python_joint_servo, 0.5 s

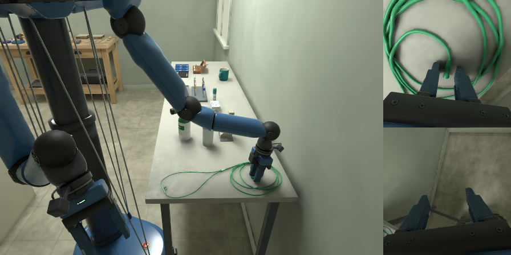R joints -14 7 125 -1 -99 -149, 530 -108 247, 53 11 -84, -23 -94 -27, 68. L joints 40 28 56 3 -91 -157, 467 522 15, -5 -11 -99, 89 -45 0, 30. Torso joints 790. Base. Camera 878 -163 715, -66 54 -52, 63 77 0
right.servo_j([-0.244, 0.124, 2.184, -0.019, -1.735, -2.596])
right.gripper.move(0.068)
left.servo_j([0.694, 0.497, 0.984, 0.053, -1.593, -2.738])
left.gripper.move(0.030)
torso.move(0.790)
base.move(0.000, 0.000, 0.000)

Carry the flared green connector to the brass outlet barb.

left.servo_j([0.694, 0.497, 0.978, 0.053, -1.586, -2.738])
base.move(0.000, 0.000, -0.001)
